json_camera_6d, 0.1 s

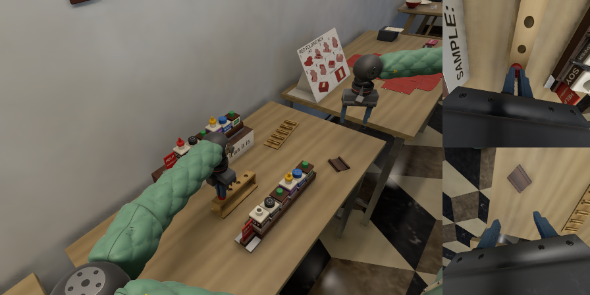R 506 -106 1033, 9 76 64, -97 -8 23, 70. L 0 156 934, 9 77 63, 73 38 -57, 8. Camera 807, -9 -76 -64
{"right": {"position": [0.506, -0.106, 1.033], "rotation": [-0.227, 0.641, -0.733, -0.970, -0.078, 0.232], "gripper": 0.070}, "left": {"position": [0.000, 0.156, 0.934], "rotation": [0.678, -0.513, 0.526, 0.730, 0.384, -0.566], "gripper": 0.008}}

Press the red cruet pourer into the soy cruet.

{"right": {"position": [0.506, -0.106, 1.033], "rotation": [-0.228, 0.642, -0.733, -0.969, -0.078, 0.233], "gripper": 0.070}, "left": {"position": [0.000, 0.156, 0.933], "rotation": [0.678, -0.512, 0.526, 0.729, 0.385, -0.566], "gripper": 0.000}}
